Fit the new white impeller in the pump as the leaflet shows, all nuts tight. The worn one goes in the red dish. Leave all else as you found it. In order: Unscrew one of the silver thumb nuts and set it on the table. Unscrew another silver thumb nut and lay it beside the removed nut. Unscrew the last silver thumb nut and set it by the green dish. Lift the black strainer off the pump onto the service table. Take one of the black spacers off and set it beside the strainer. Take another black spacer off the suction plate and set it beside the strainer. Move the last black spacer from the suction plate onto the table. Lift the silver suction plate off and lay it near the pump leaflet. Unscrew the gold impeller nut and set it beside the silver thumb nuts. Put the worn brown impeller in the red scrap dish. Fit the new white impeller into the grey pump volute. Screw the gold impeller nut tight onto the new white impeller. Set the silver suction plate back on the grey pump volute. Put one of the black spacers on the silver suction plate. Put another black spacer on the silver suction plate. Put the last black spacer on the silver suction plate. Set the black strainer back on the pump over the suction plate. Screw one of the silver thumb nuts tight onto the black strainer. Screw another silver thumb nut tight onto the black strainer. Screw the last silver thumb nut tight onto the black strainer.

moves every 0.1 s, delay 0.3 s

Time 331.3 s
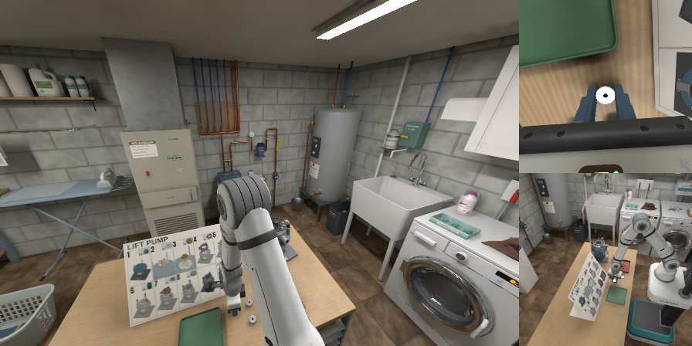C522 R476690358500600500479500598024e493544330

R506455510500495500500
R510454523500490500500
R514455534500485500500
R517457540500482500500
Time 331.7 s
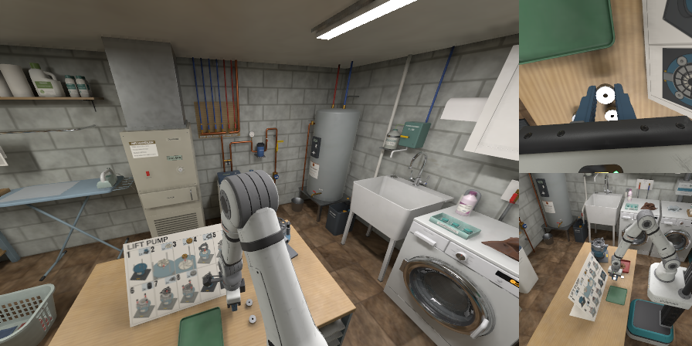C522 R476680359500600500478500597024e497538324

R518458541500481500500
R519458541500480500500
R519458541500480500500
R518458542501481500500
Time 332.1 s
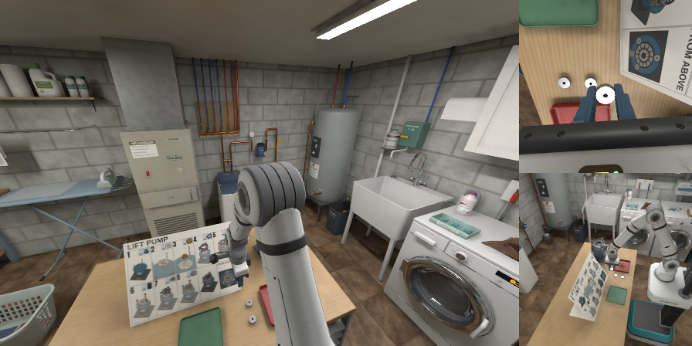C522 R481661371500600500459500591024e507531317

R518459542501481499500
R519462544500480499500
R521468547500480500500
R523479551500480500500
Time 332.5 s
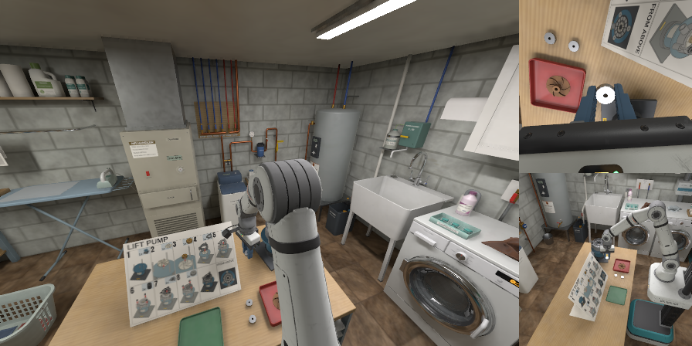C522 R489644389499600500435500576024e513530317

R524488554501480500500
R524495556501480500500
R525498556501480500500
R525500555501481500500
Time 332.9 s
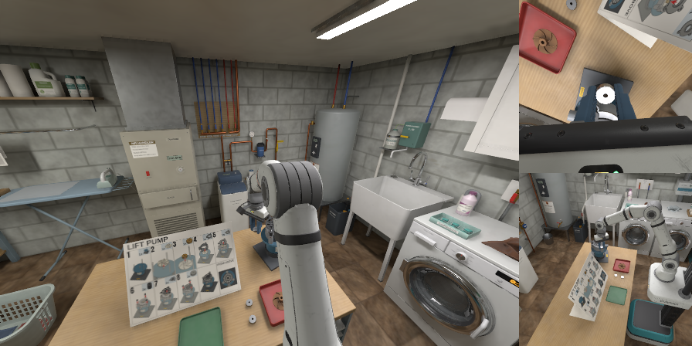C522 R497630408500600499416500555024e516534325

R523500552501483500500
R518500541501486500500
R512500528501490500500
R506499514501495500500
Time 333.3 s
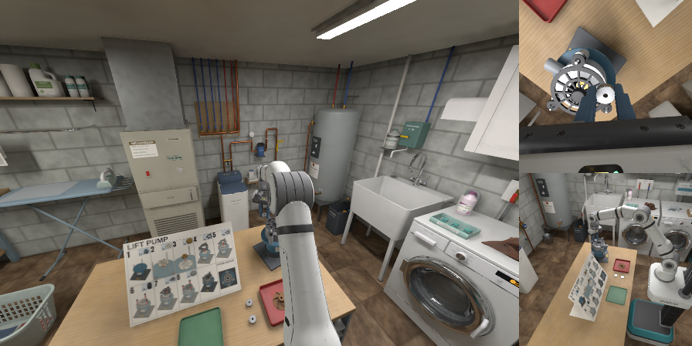C522 R507629431500600500404500529024e519547342

hold
hold
hold
hold
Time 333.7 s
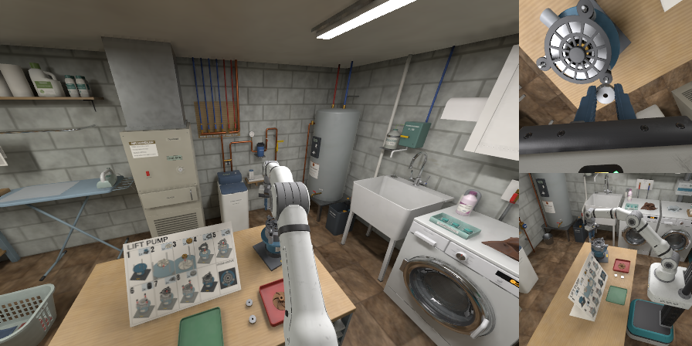C522 R513629444500600500401500514024e521558352

R500511500
R500521500
R500524500
R500518500
